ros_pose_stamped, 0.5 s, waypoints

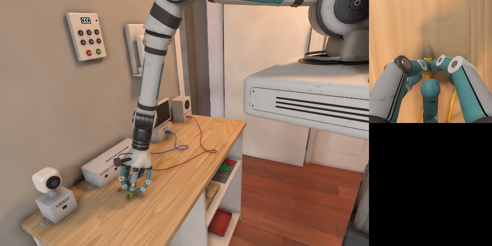R 535 307 26, 4 37 -93, 78 -59 -21, 34, tips 0 -14 146, 14 -4 146, 21 34 152, 13 -17 94, -21 -7 147. Base. Camera -38 570 512, 67 -63 -39, -71 -70 -9
pose: {position: {x: 0.5353, y: 0.3073, z: 0.0257}, orientation: {x: -0.886, y: -0.423, z: -0.098, w: 0.163}}
gripper: {position: 0.0338}
thumb: {thumb_x: 0.0000, thumb_y: -0.0135, thumb_z: 0.1463}
index: {index_x: 0.0138, index_y: -0.0045, index_z: 0.1464}
middle: {middle_x: 0.0213, middle_y: 0.0337, middle_z: 0.1517}
ring: {ring_x: 0.0125, ring_y: -0.0172, ring_z: 0.0935}
little: {little_x: -0.0209, little_y: -0.0067, little_z: 0.1466}
base: {forward: 0.0000, left: 0.0000, turn_left: 0.000}

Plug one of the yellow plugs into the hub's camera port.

pose: {position: {x: 0.5292, y: 0.3040, z: 0.0243}, orientation: {x: -0.883, y: -0.425, z: -0.114, w: 0.166}}
gripper: {position: 0.0228}
thumb: {thumb_x: 0.0000, thumb_y: -0.0141, thumb_z: 0.1467}
index: {index_x: 0.0137, index_y: -0.0044, index_z: 0.1464}
middle: {middle_x: 0.0130, middle_y: 0.0189, middle_z: 0.1468}
ring: {ring_x: 0.0126, ring_y: -0.0173, ring_z: 0.0933}
little: {little_x: -0.0217, little_y: -0.0062, little_z: 0.1468}
base: {forward: 0.0002, left: 0.0000, turn_left: 0.000}
